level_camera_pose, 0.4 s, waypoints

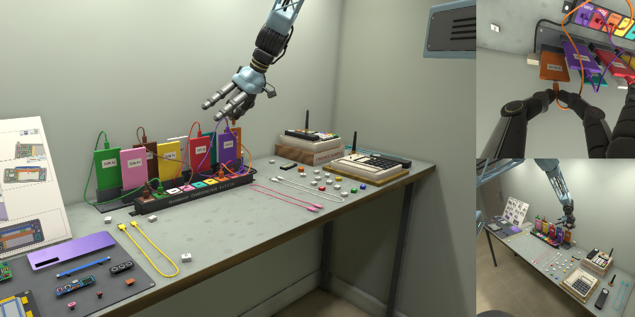R -10 202 1199, -41 88 24, -63 -9 -77, 1, tips 0 -12 175, 30 126 156, 0 12 178, -30 129 153. Base. Camera 1231, 0 29 96, 100 0 0
R497551550459588524437491423001t500500500i500500500m500500500r500500500 B500500500

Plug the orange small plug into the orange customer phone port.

R497552550457586525436490424000t500505498i500501499m500493497
